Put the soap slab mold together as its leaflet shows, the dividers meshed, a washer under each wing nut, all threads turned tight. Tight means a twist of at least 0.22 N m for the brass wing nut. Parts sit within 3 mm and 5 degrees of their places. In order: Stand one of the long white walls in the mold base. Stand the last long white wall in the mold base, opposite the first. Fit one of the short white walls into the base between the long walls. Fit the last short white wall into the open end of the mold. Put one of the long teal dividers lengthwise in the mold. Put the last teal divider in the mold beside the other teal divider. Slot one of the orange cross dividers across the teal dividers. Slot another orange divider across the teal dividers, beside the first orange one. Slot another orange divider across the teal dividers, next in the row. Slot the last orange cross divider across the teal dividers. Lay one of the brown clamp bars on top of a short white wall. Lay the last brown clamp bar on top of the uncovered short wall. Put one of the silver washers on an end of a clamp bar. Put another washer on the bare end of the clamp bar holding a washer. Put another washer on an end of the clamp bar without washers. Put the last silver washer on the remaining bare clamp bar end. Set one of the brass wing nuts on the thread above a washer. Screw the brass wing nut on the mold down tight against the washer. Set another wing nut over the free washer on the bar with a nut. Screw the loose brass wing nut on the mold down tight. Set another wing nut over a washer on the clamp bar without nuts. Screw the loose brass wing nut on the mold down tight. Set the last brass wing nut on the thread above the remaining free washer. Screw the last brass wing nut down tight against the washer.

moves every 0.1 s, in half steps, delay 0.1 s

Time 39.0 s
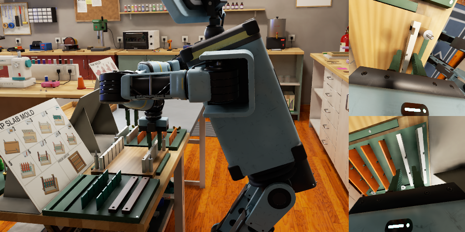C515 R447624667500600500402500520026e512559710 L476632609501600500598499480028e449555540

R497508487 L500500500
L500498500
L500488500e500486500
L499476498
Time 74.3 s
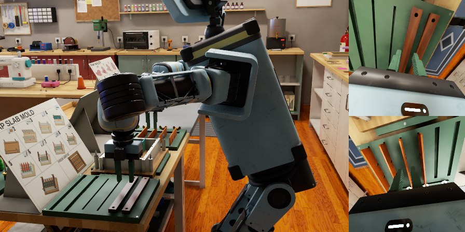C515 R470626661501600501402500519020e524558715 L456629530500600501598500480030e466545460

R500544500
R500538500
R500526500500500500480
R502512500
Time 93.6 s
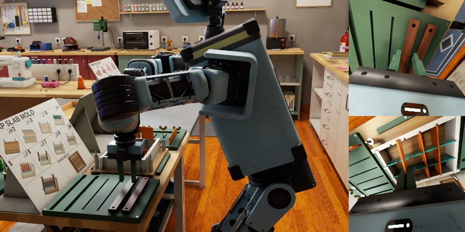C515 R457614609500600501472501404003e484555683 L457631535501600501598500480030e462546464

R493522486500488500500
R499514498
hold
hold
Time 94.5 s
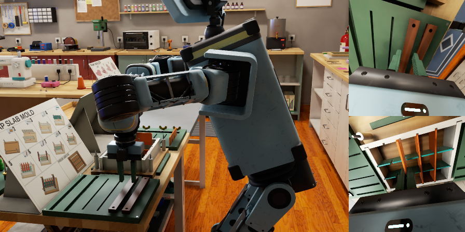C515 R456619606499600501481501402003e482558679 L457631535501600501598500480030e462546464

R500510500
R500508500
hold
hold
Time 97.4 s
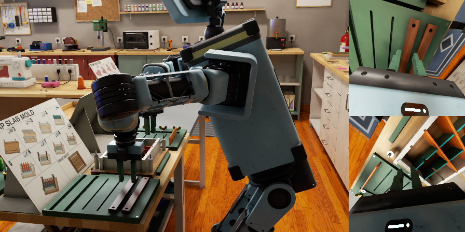C515 R472620628499600501424500435020e499559700 L457631535500600501598500480030e462546465

R557496576500568500500
R556496574500566500500
R548500564500558500500
R538502553500546500500
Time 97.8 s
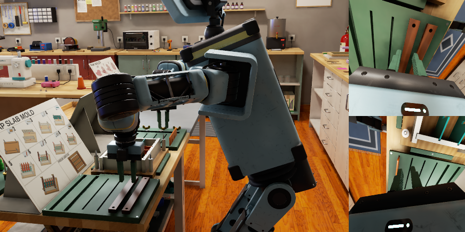C515 R485620645500600501401500483020e520559714 L457631535501600501598500480030e462546465

R532510545500538498500
R528522538500534498500
R517526523500522500500
R508524510
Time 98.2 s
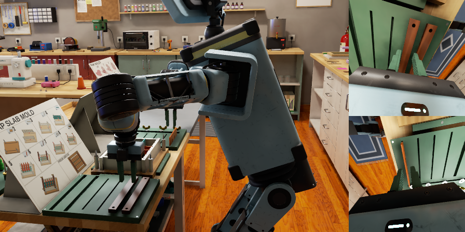C515 R492622656500600501401500515020e536558719 L457631535501600501598500480030e462546465

R503514503500502500500
hold
R500500500
hold
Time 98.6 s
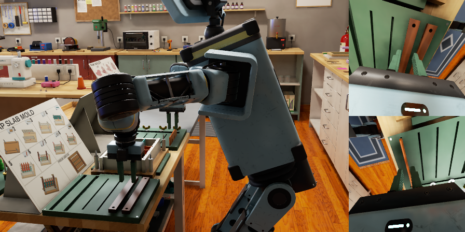C515 R494625657500600501402500519020e538559719 L457631535501600501598500480030e462546465

R498502500
R498510500
R498520501502500499500e492500500
R500534502
R498542500
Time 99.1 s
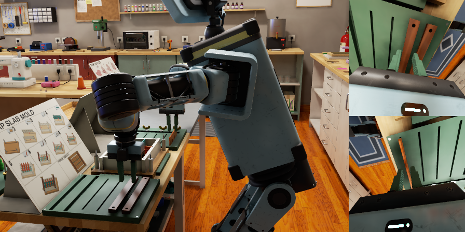C515 R493628657500600502402500519020e537559719 L457631535501600501598500480030e462546465

R500538500
R500524500500500500480
R500512500
hold
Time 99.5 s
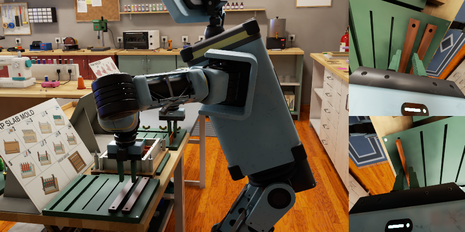C515 R493636657501600502402501519005e535562718 L457631535501600501598500480030e462546465

hold
R500498500
R500488500
R500476500
R498454500
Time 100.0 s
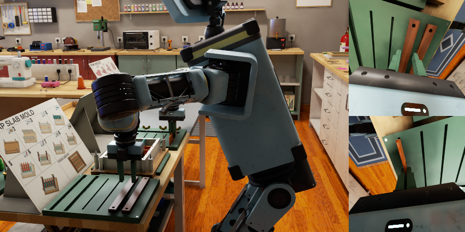C515 R493635657501600502402501519003e535562718 L457631535501600501598500480030e462546465

R497436497500496500500
R491424487498486500500
R481422477498474500500
R466438463500460500500e438478484
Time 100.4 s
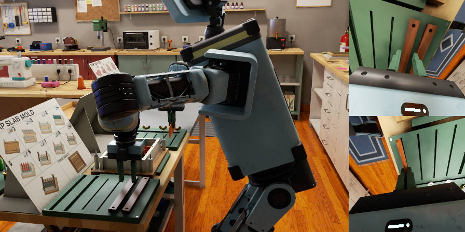C515 R492622656500600501401500514003e535557719 L457631535501600501598500480030e462546465

R457460450500446498500
R449480442500436498500
R446492437500430500500
R442498434500426502500
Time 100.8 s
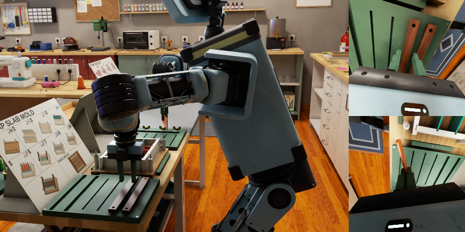C515 R483612646501600502403501475003e519554714 L457631535501600501598500480030e462546465

R439498431498426501500e417500444
R440498434498428500500e423494444
R445500439500430500500
R454502445500438502500
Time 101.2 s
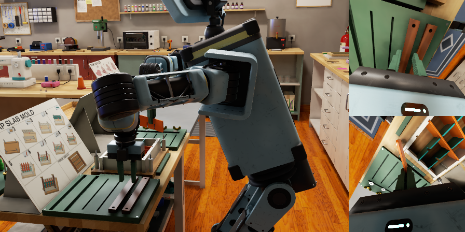C515 R470611631501600501431502427003e500555702 L457631535501600501598500480030e462546465

R456504452500446502500
R461514457500452500500
R468522461500458500500
R479526476500472502500
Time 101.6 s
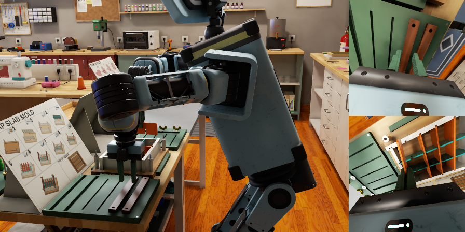C515 R461613620501600502468502405003e490556691 L457631535501600501598500480030e462546465

R490524489500486502500
R497514497
hold
hold
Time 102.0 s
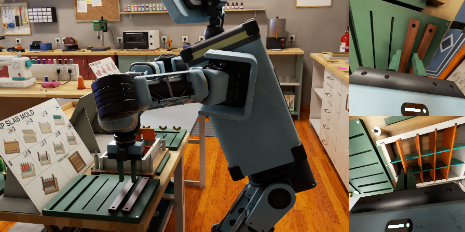C515 R458617616500600502482502402003e487558687 L457631535501600501598500480030e462546465

hold
R502504500
R502510500500502500500
R500512500
R500512498
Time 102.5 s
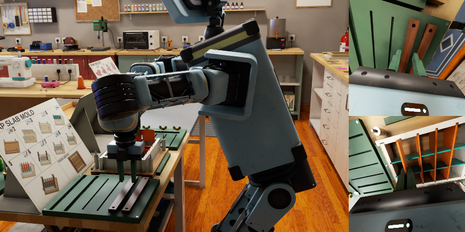C515 R458619616500600502481502402003e487559688 L457631535501600501598500480030e462546465

R500510498
R500508500
hold
hold
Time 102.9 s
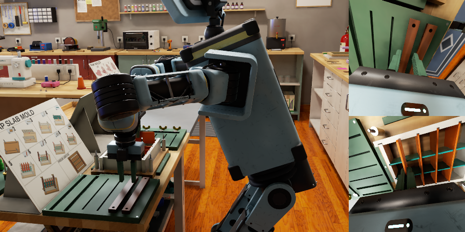C515 R458621616500600502481502402003e487560687 L457631535501600501598500480030e462546465

hold
R500510500
R500520500 L500502500
R500530500 L500512500
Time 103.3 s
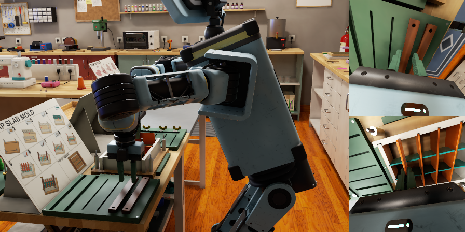C515 R458622616500600502481501402003e487560687 L457631535501600501598500480030e462546465

R500534500 L500524500
R500532500 L500530500
R500528500 L500528500500500500470
R500522500 L500516500
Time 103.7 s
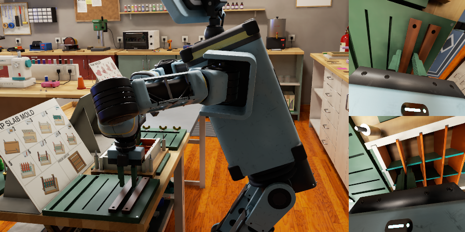C515 R458629616500600502481501402003e488564687 L457637535501600501598499480030e461548465

R500516500500500500517
R500508500
hold
hold
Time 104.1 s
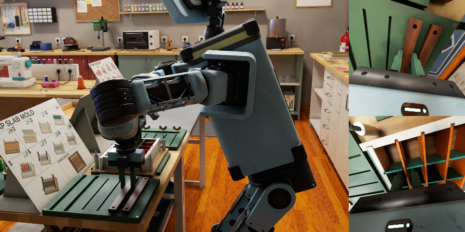C515 R458632616500600502481501402020e488566686 L457638535501600501598500480023e461549466

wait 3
L500490500
R500498500 L500474500
R500488500 L500448508500504500500
R500476502 L501428519500510500500e498462508
